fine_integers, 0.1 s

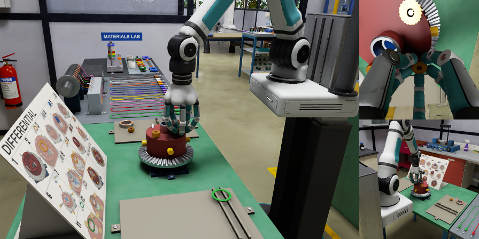R 486 231 142, 0 0 -100, -60 80 0, 22, tips 0 -18 146, 18 -6 147, 12 16 146, -12 16 146, -18 -5 146. Base. Camera 565 1079 513, -8 -92 -37, -100 8 2
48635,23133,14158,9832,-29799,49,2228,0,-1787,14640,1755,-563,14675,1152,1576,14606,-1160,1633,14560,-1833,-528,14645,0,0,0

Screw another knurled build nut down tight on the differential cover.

48667,23155,14159,2745,-31317,-22,731,0,-1298,14428,778,-203,14220,627,708,14149,-706,892,14118,-1024,-175,14244,-8,18,-1
